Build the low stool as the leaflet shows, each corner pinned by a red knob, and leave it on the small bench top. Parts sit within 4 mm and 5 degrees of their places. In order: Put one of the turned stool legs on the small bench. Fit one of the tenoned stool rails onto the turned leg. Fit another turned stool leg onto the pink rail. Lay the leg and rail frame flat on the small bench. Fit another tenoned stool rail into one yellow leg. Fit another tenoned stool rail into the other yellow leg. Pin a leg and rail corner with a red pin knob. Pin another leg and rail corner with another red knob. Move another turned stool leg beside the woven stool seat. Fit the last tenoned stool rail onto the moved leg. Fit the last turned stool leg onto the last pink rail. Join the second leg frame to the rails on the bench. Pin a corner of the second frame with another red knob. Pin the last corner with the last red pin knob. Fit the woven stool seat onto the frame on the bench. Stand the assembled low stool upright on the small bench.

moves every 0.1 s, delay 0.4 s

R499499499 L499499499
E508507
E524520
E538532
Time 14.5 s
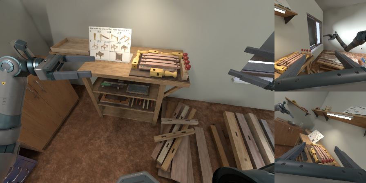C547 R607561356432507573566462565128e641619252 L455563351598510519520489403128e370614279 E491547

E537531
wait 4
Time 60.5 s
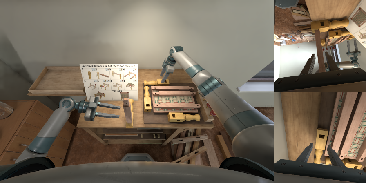C555 R553675409482598500499500400063e588602327 L476649321594534499501500600044e381639243 E500554

R497512498501500500500 L520507498
R495520497 L529510498
R495523498 L532511498
R496521498 L530510498
R498516499 L524508499
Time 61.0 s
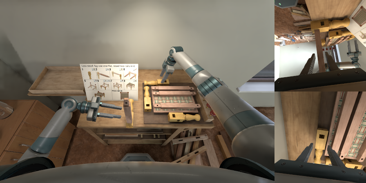C555 R552676409482598500499500400063e588602327 L479650321594534499501500600044e383640244 E500554

R499509499 L516505499
hold
hold
R500499498500500500460 L501499498500500500460
R500499498500500500460 L500499499500500500460
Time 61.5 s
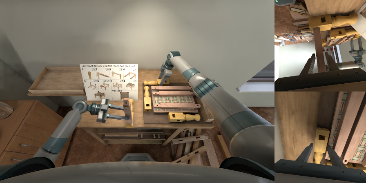C555 R551684409482598500499500400063e584604327 L490654321594534499501500600044e390644245 E500554

R500499498500500500460 L500499499500500500471
R500499499500500500490
R500499499500500500490
R500499499500500500490
hold
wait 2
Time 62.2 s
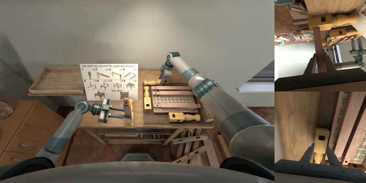C555 R551685409482598500499500400050e584604327 L491654321594534499501500600030e391644245 E500554

hold
R500485498
R500470498
R502450496500501500500
R504437491499504501500
R510430479498512502500
R515428465497519503500
R517429454496525504500
R515430448496528505500e549499475
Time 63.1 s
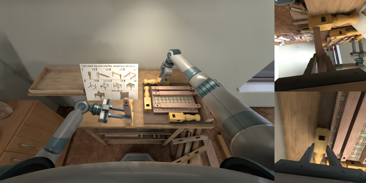C555 R551675408483599501498500400050e590602326 L491654321594534499501500600030e391644245 E500554

R509431445497528505500e553487477
R500431444497527506500e556471481
R489432444498526507500e549466486
R479433445498525508500e540463491
R468435447497525508500e523469499
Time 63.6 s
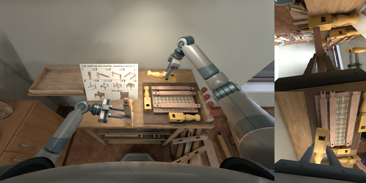C555 R556643391479598505464497407050e610602317 L490654321594534499501500600030e390644245 E500554

R460436451496524508500e511465509
R451439456494525507500e497463520
R445442460492526506500e485455530
R438450461490528503500e473448538
R433458461489529500500e462440543
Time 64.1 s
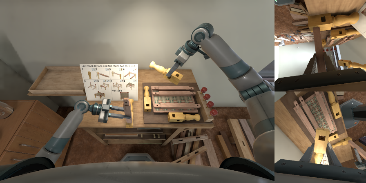C555 R549618372473596512436491424050e625588314 L490654321594534499501500600030e390644246 E500554

R429469459491529496500e446440546
R427479457494528492500e432437546
R427487456497526490500e422434542
R430493456500524489500e413434534
R435497458502522489500e410439525
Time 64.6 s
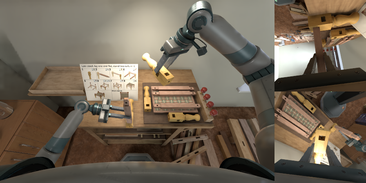C555 R525598356474596511412481456050e614566329 L490654321594534499501500600030e390644245 E500554

R443500461503519490500e412445515
R460507472503514493500e438460507
R478512482502509496500e462479502
R492510492e486495501
Re495499500
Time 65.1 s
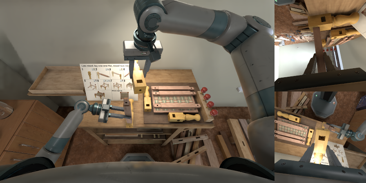C555 R496594338494599515401495490050e578540343 L491654321594534499501500600030e391644245 E500554

R501501499
hold
hold
hold
R501505498
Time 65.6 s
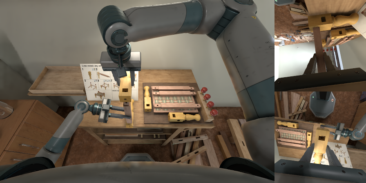C555 R488597333501599517400501501050e569534344 L491654321594534499501500600030e391644246 E500554

R501512498500500501500
R501519497
R501522498
R501524498
R501525498
